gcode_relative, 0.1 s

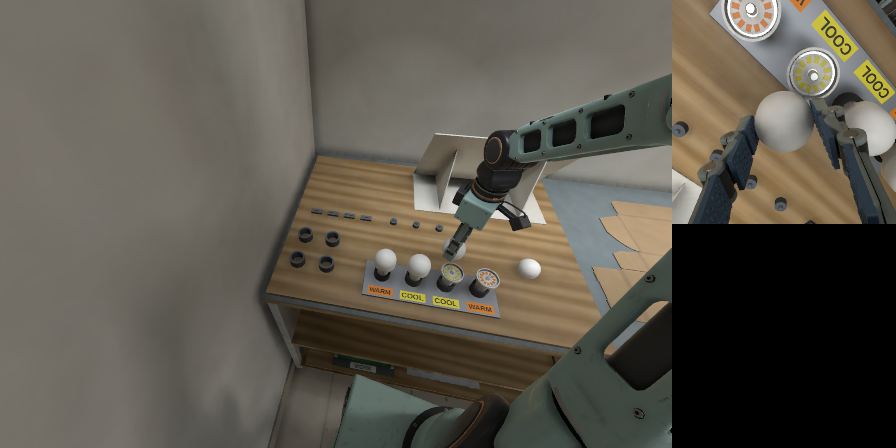R 468 13 138, 0 1 -100, -93 37 0, 54. Base. Camera -7 161 693, 61 22 -77, 34 -94 0

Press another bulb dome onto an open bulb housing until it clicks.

G91 G1 X-11.4 Y0.5 Z0.0 A0.0 B0.0 C0.0 S43.5
